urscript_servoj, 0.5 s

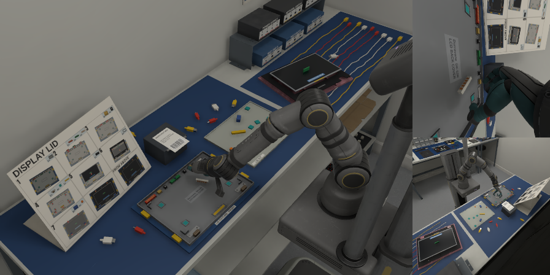R joints -33 26 9 112 -82 44 73, 476 197 47, 21 -54 -82, 93 36 0, 35, tips 13 7 93, 12 72 94, 5 37 62. Torso joints 538. Base. Camera -199 975 1169, 48 -56 -68, -76 -65 0
servoj([-0.5817, 0.4616, 0.1586, 1.9627, -1.4271, 0.7648, 1.2664])
rq_move(145)
set_thumb([0.013, 0.007, 0.093])
set_index([0.012, 0.072, 0.094])
set_middle([0.005, 0.037, 0.062])
set_torso([0.538])
set_base([0.000, 0.000, 0.0000])

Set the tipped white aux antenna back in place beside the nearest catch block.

servoj([-0.5871, 0.4471, 0.1533, 1.9998, -1.5203, 0.7054, 1.2667])
set_thumb([0.012, 0.007, 0.093])
